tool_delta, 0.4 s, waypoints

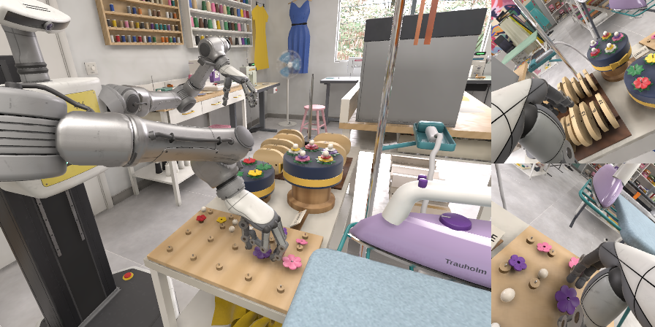R 17 416 490, -1 100 0, 85 1 -53, 50, tips 13 18 134, 26 84 136, 7 84 135, -11 43 71. L -40 183 1059, 0 100 0, -93 0 37, 104, tips 9 10 133, 25 -112 135, 6 -113 135, -11 -113 131. Base. Camera 452, -2 38 92, 100 5 0

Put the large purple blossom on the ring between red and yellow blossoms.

R500500506500500500501t500500500m500500500r500500500 L500500500500500500500 B500500500
